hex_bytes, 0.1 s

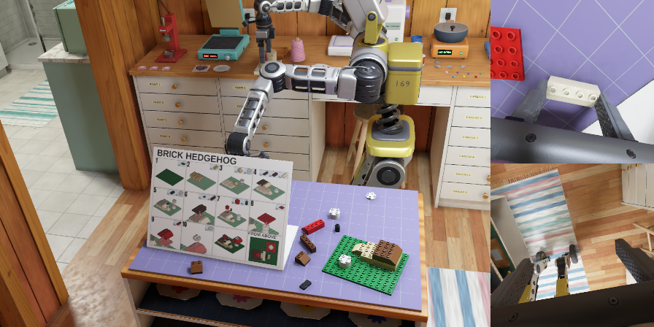R 25 790 2051, 0 100 0, 25 0 97, 110. L -84 984 1304, 0 100 0, 23 0 -97, 63. Base. Camera 1019, -4 55 84, 100 8 0

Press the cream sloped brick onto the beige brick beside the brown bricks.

8008008008008008000008FB87F7CF80080080085C800800800
